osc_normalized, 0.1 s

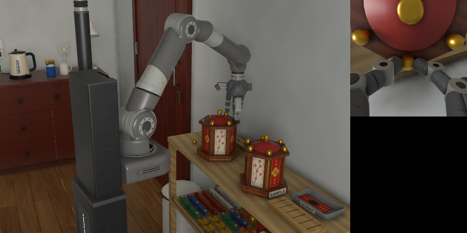R 634 125 197, 0 0 -100, 53 85 0, 14, tips 0 -21 175, 30 95 176, 0 16 178, -30 95 176. Base. Camera -559 -1283 826, 49 81 -33, 85 -52 0

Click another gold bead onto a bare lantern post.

[0.000, 0.000, 0.000, 0.000, 0.000, 0.000, 0.75, 0.000, -0.015, 0.002, 0.000, 0.000, 0.000, 0.000, 0.014, 0.002, 0.000, 0.000, 0.000, 0.000, 0.000, 0.000]
